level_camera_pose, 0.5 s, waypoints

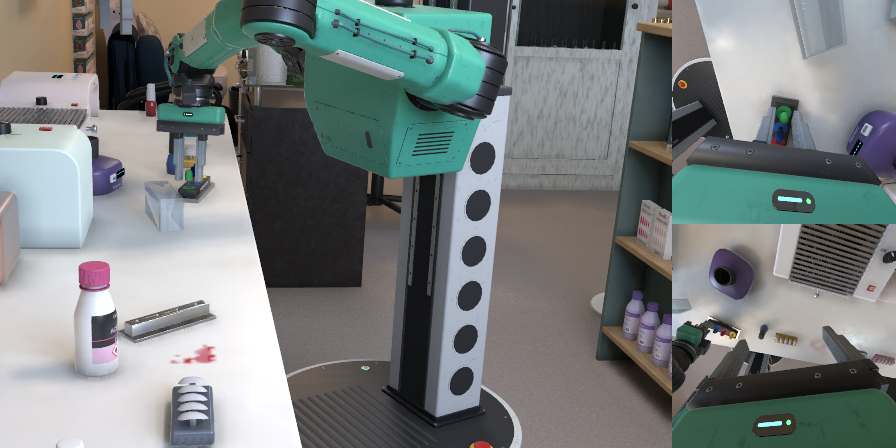R -419 158 1816, 0 100 0, -54 0 84, 110. L -241 391 1591, -2 99 -13, -100 0 10, 25. Base. Camera 1218, 1 28 96, 100 -5 0
R395539704500600500446500584110 L440598648498599487400500510025 B500500500

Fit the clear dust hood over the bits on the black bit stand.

L439590644499599489400500505036
